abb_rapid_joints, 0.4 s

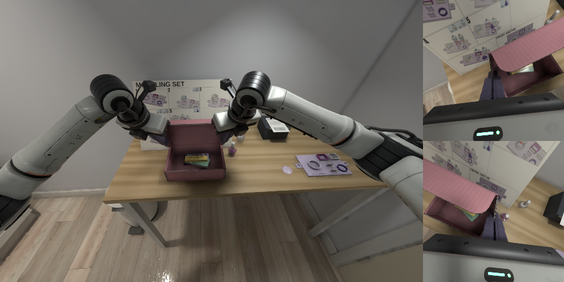R joints 74 28 -66 101 -122 91 47, 560 -82 129, 43 13 -89, 31 -95 1, 2. L joints 62 32 -49 105 -127 98 35, 560 140 129, 43 -13 -89, -32 -95 -2, 2. Torso joints 263. Base. Head -4 42. Camera 153 -6 488, 74 -5 -67, -7 -100 0
T_ROB_R: MoveAbsJ [74.1,28.3,-65.8,101.2,-122.0,91.1,46.5], vmax, fine, tool0;
T_ROB_R: g_MoveTo 2.2;
T_ROB_L: MoveAbsJ [61.9,31.7,-48.7,104.6,-127.3,98.1,34.7], vmax, fine, tool0;
T_ROB_L: g_MoveTo 2.2;
Set_torso [262.5];
Set_base [0.0,0.0,0.0];
Set_head [-4.0,42.1];

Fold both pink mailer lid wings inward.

T_ROB_R: MoveAbsJ [71.1,24.6,-72.2,110.8,-141.1,96.8,74.1], vmax, fine, tool0;
T_ROB_R: g_MoveTo 0.0;
T_ROB_L: MoveAbsJ [61.5,32.4,-60.2,116.1,-143.5,97.6,63.7], vmax, fine, tool0;
T_ROB_L: g_MoveTo 0.4;
Set_head [-4.1,42.0];
